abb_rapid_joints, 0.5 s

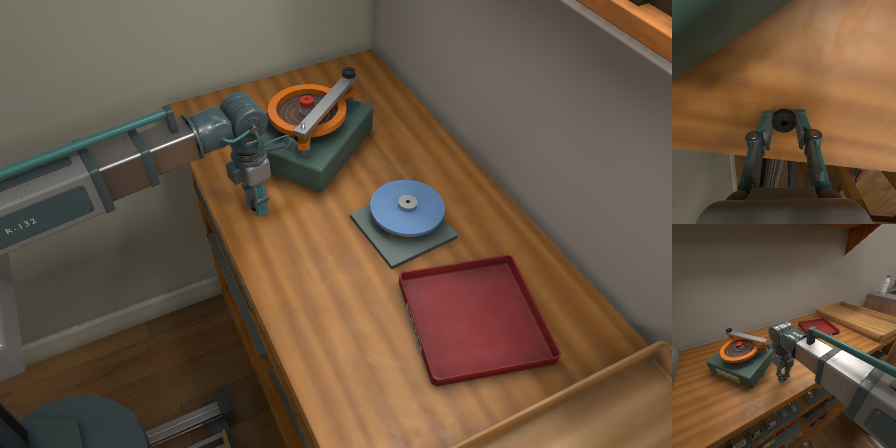R joints -7 90 65 65 0 -90 -4, 635 76 17, 0 0 -100, 20 -98 0, 28. Torso joints 614. Base. Camera 419 -774 916, 28 60 -75, 90 -44 -1
MoveAbsJ [-7.4,90.1,65.1,65.1,0.1,-90.1,-4.0], vmax, fine, tool0;
g_MoveTo 28.5;
Set_torso [613.7];
Set_base [0.0,0.0,0.0];

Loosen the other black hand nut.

MoveAbsJ [-7.4,91.1,65.1,65.1,0.0,-91.1,-4.0], vmax, fine, tool0;
g_MoveTo 41.6;
Set_base [-0.1,0.0,0.0];
